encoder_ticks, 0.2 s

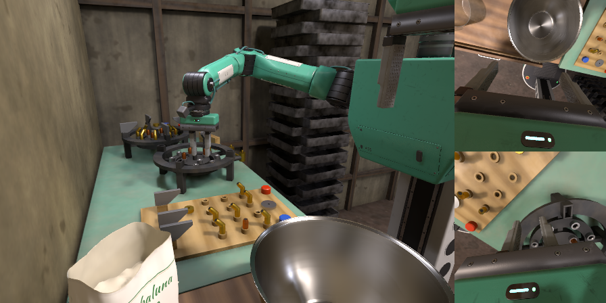R joints 113 51 -117 100 -77 80 -9, 594 -308 154, 0 0 -100, 81 -59 0, 33. L joints 137 51 -112 104 122 -98 50, 507 277 377, 0 0 -100, 0 -100 0, 110. Torso joints 570. Base. Camera 828 445 420, -38 -87 -32, -92 40 0
3335,2630,722,3191,1167,2954,1947,33,3612,2624,771,3237,3433,929,2621,110,570,0,0,2048

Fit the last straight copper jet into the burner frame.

3314,2571,740,3215,1165,2934,2030,33,3612,2624,771,3237,3433,929,2621,110,571,0,0,2048
